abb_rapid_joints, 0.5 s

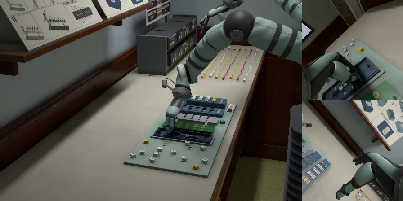R joints 127 71 -81 113 -123 98 -138, 517 -136 1094, 0 0 -100, 100 0 0, 81, tips 13 -10 103, 18 89 104, 3 90 105. L joints 126 37 -140 85 124 -80 173, 600 246 833, 12 0 -99, -3 -100 0, 1, tips 13 -29 105, 13 -48 106, 6 -37 59. Torso joints 162. Base. Camera 284 1442 1429, 28 -89 -37, -96 -30 -2
T_ROB_R: MoveAbsJ [127.3,70.5,-80.9,113.2,-123.3,98.2,-137.8], vmax, fine, tool0;
T_ROB_R: g_MoveTo 80.6;
T_ROB_R: Set_thumb [12.6,-10.3,103.3];
T_ROB_R: Set_index [17.8,89.0,104.3];
T_ROB_R: Set_middle [3.4,89.6,105.3];
T_ROB_L: MoveAbsJ [126.2,36.8,-139.6,84.7,124.2,-79.7,172.7], vmax, fine, tool0;
T_ROB_L: g_MoveTo 1.0;
T_ROB_L: Set_thumb [12.5,-28.9,105.0];
T_ROB_L: Set_index [13.3,-48.2,105.6];
T_ROB_L: Set_middle [5.6,-36.9,59.2];
Set_torso [162.2];
Set_base [0.0,0.0,0.0];

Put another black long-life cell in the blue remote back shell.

T_ROB_L: MoveAbsJ [125.7,36.7,-139.7,85.0,123.6,-79.1,173.1], vmax, fine, tool0;
T_ROB_L: g_MoveTo 0.6;
T_ROB_L: Set_thumb [12.8,-33.4,104.0];
T_ROB_L: Set_index [13.6,-45.0,104.6];
T_ROB_L: Set_middle [5.5,-36.9,59.6];
Set_base [0.0,-0.2,0.0];
